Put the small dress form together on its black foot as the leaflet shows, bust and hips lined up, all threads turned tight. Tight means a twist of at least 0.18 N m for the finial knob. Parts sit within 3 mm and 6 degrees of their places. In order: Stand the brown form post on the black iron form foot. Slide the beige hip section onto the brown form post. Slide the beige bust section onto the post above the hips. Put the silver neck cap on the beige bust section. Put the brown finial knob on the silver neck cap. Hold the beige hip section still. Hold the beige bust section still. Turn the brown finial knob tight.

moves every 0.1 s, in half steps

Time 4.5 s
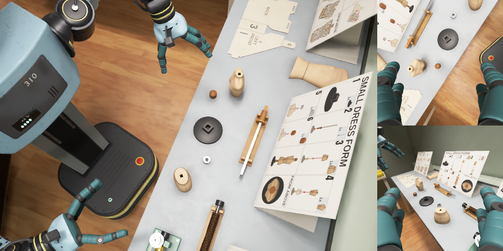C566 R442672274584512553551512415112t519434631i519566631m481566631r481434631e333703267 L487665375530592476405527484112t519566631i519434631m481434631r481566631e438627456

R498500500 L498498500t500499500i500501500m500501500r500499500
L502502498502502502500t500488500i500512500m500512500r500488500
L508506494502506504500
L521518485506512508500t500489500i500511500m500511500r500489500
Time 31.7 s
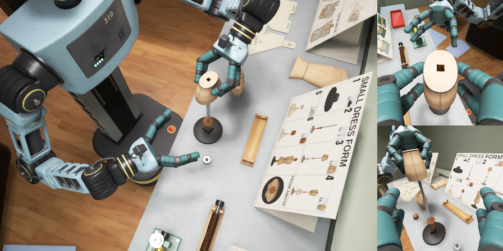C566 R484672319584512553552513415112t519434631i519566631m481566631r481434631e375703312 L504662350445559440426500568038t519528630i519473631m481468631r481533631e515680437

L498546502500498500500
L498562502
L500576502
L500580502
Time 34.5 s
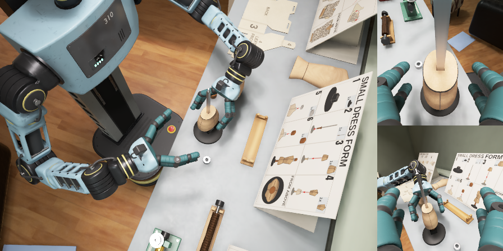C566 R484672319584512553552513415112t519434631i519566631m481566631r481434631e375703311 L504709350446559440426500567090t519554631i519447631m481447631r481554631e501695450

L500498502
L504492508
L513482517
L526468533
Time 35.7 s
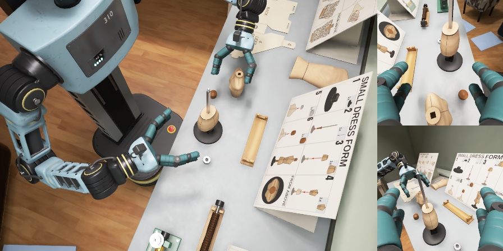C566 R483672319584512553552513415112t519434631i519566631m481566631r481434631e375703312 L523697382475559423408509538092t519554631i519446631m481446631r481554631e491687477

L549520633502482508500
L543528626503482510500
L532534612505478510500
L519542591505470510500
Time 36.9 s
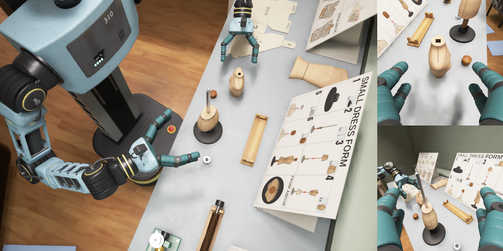C566 R484672319584512553552513415112t519434631i519566631m481566631r481434631e375703311 L531711405491559420401500511092t519554631i519446631m481446631r481554631e470689486

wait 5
L498498500
hold
hold
L497506490t500495500i500505500m500505500r500496500
L497512480
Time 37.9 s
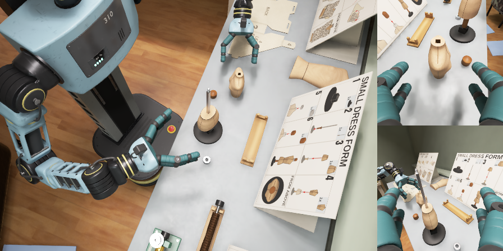C566 R484672319584512553552513415112t519434631i519566631m481566631r481434631e375703311 L531712404491559420401500511088t519552631i519448631m481447631r481553631e470690486

L496522466500498498500t500495500m500505500r500496500
L496528458t500495500i500505500m500505500r500496500
L494528456t500494500i500505500m500506500r500495500
L494526460i500505500
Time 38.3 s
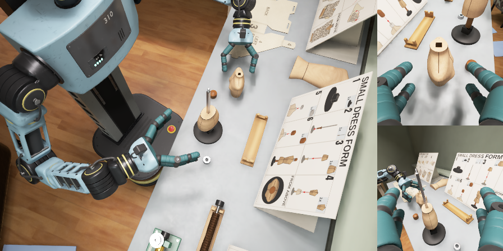C566 R484672319584512553552513415112t519434631i519566631m481566631r481434631e375703311 L531717397492559420400500510076t519545631i519453631m481453631r481548631e471691484

L494524466t500495500i500505500m500506500r500495500
L494522468t500495500i500505500m500505500r500495500
L494520470t500495500i500505500m500505500r500495500
L494520472t500495500i500505500m500505500r500495500
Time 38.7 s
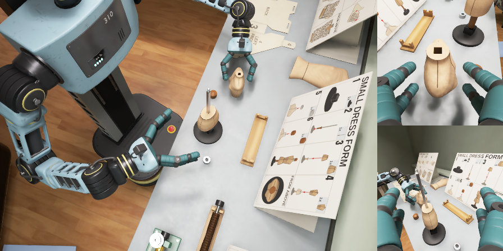C566 R484672319584512553552513415112t519434631i519566631m481566631r481434631e375703311 L530721392492559420400501510065t519540631i519458631m481459631r481543631e473693481

L497516478t500495500i500505500m500505500r500495500
L497512484t500495500i500505500m500505500r500495500
L497506490t500495500i500505500m500505500r500495500
Lt500495500i500505500m500505500r500495500
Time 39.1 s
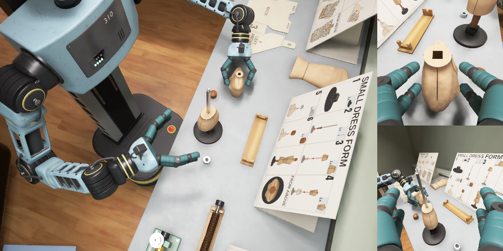C566 R484672319584512553552513415112t519434631i519566631m481566631r481434631e375703311 L530723389493559420400501510054t519534631i519464631m481464631r481538631e474694480

Lt500495500i500505500m500505500r500495500
Lt500495500i500505500m500505500r500495500
Lt500495500i500505500m500505500r500495500
Lt500498500i500505500m500505500r500495500
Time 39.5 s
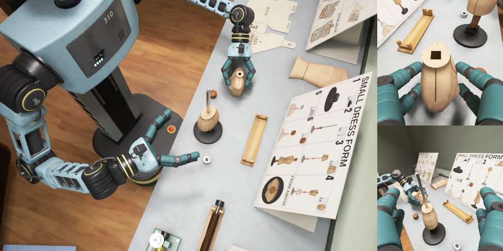C566 R484672319584512553552513415112t519434631i519566631m481566631r481434631e375703311 L530723389493559420400501510044t519529631i519469631m481469631r481533631e474694480

Lt500501500i500505500m500505500r500495500
Li500501500m500499500r500495500
Lt500499500i500501500m500501500r500499500
Lt500494499i500507499m500507499r500493499
Lt500490498i500514497m500515497r500486497
Lt500488497i500519495m500518495r500482495
hold
L498498500m500517496
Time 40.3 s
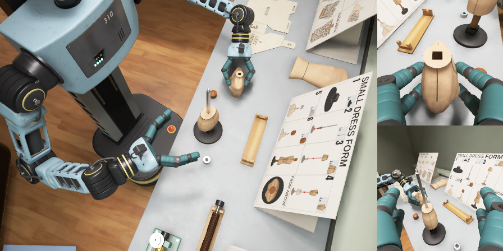C566 R484672319584512553552513415112t519434631i519566631m481566631r481434631e375703311 L530723389493559420400501510040t519528631i519472631m481471631r481529631e474694480

L498488500
L498474500
L498454500
L498434496500502500500
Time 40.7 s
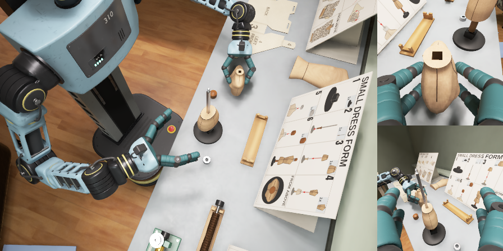C566 R484672319584512553552513415112t519434631i519566631m481566631r481434631e375703311 L530718389493560420400501510040t519528631i519472631m481471631r481529631e474693480

L493412488500504500500e528490500
L489396477500506500500
L486380467498510500500
L484368461498512500500
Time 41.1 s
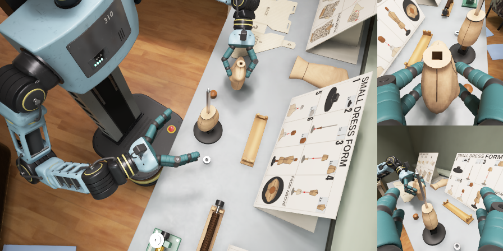C566 R484672319584512553552513415112t519434631i519566631m481566631r481434631e375703311 L528700384489560420401501514040t519528631i519472631m481471631r481529631e481691480

L482362457498512500500
L482360457498512500500
L479362455498514500500
L477360455498516500500e595448451
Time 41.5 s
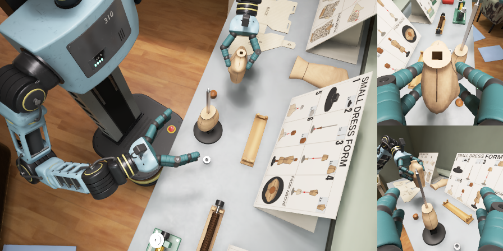C566 R484672319584512553552513415112t519434631i519566631m481566631r481434631e375703311 L525676377483560422402501521040t519528630i519472631m481471631r481529631e497683476

L473362453498518500500e593448437
L471364452496518498500e586448425
L465370450496522496500e579450413
L461378448494524496500
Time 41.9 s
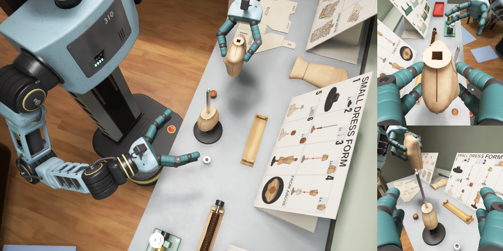C566 R484672319584512553552513415112t519434631i519566631m481566631r481434631e375703311 L520653368475560424405502532040t519528630i519472631m481471631r481529631e512674464

L451402449494528494500
L445428449492532494500
L441452447494536494500
L441466445496538498500
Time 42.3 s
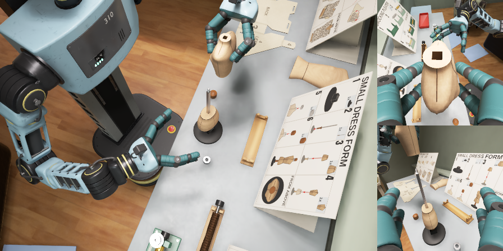C566 R484672319584512553552513415112t519434631i519566631m481566631r481434631e375703311 L511641359462558428414506550040t519528630i519472631m481471631r481529631e521668449

L447480445502536502500
L455494446506534506500
L468512462506524506500
L481526477504514506500
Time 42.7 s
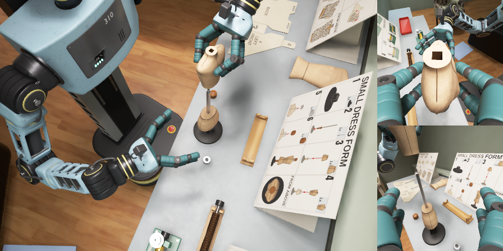C566 R484672319584512553552513415112t519434631i519566631m481566631r481434631e375703311 L504640351449559438424502564040t519528630i519472631m481471631r481529631e523665435

L490534493502506502500
L496532500
L498522502
hold
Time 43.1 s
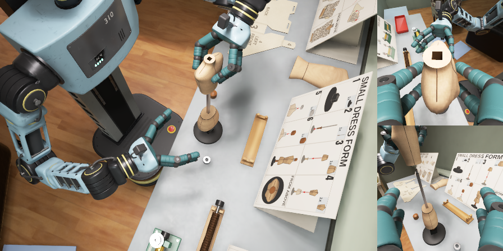C566 R484672319584512553552513415112t519434631i519566631m481566631r481434631e375703311 L503646350447559440425501567040t519528630i519472631m481471631r481529631e522668435

hold
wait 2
L498500502
L498504502
L496508502
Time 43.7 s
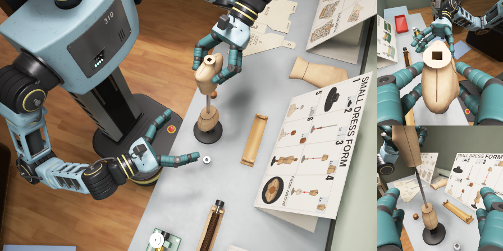C566 R484672319584512553552513415112t519434631i519566631m481566631r481434631e375703311 L503647350447559440425501566040t519528630i519472631m481471631r481529631e522668436

L496510502
L498510502
L498510502
L498512502
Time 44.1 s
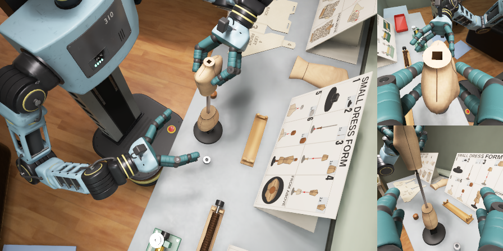C566 R484672319584512553552513415112t519434631i519566631m481566631r481434631e375703311 L503649350447559440425501566040t519528630i519472631m481471631r481529631e521669437

L498512502
L498512502
L498510502
L498510502
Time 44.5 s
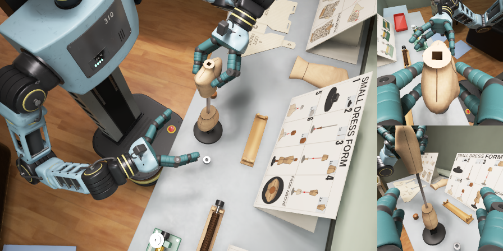C566 R484672319584512553552513415112t519434631i519566631m481566631r481434631e375703311 L503651350447559440425501566040t519528630i519472631m481471631r481529631e520671438

L498512502
L498512502
L498512502
L498510502
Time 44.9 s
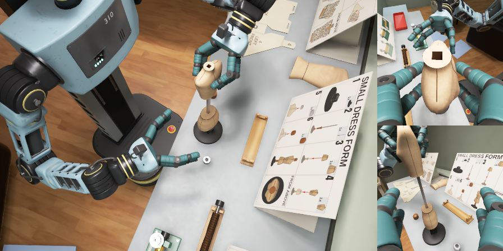C566 R484672319584512553552513415112t519434631i519566631m481566631r481434631e375703311 L503654350447559440425501566040t519528630i519472631m481471631r481529631e520672439

L498508500
hold
hold
hold
L498508502
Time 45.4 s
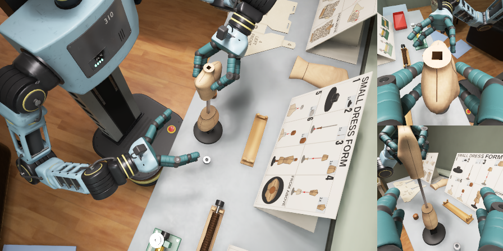C566 R484672319584512553552513415112t519434631i519566631m481566631r481434631e375703311 L503654350447559440425501566040t519528630i519472631m481471631r481529631e520673439

L498522502
L498542502
L500558502
L498572504
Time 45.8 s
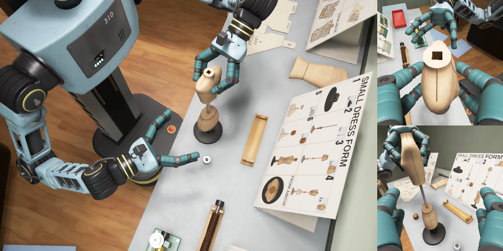C566 R484672319584512553552513415112t519434631i519566631m481566631r481434631e375703311 L503659350447559440425501566040t519528630i519472631m481471631r481529631e518675441

L498576504
L498578502
L498576502
L498572502
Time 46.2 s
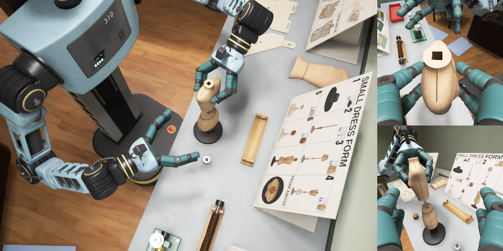C566 R484672319584512553552513415112t519434631i519566631m481566631r481434631e375703311 L503672350447559439425501566040t519528630i519472631m481471631r481529631e514681446

L498564502
L498548502
L500532502502498498500
L500520502
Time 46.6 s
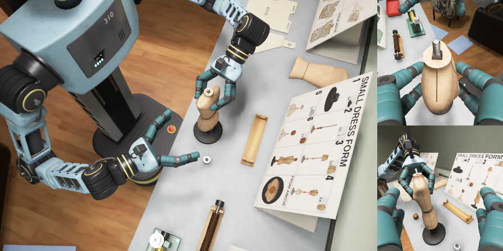C566 R484672319584512553552513415112t519434631i519566631m481566631r481434631e375703311 L503684350447559440425501566040t519528630i519472631m481471631r481529631e511684449

L498510502
L498504502500500500500
hold
hold
